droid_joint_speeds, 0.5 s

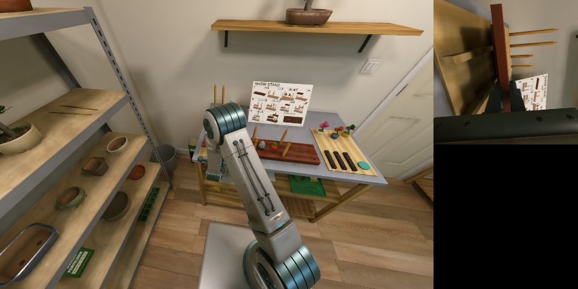R joints -37 50 0 125 37 -75 -93, 585 232 87, 98 1 -19, 19 0 98, 12. Torso joints 529. Base. Camera 3 163 721, 68 10 -73, 15 -99 0

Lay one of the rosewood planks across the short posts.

[0.37, -0.58, -0.19, 0.22, -0.67, 0.51, -0.13, 1.00, -0.001, 0.000, 0.000, 0.000]
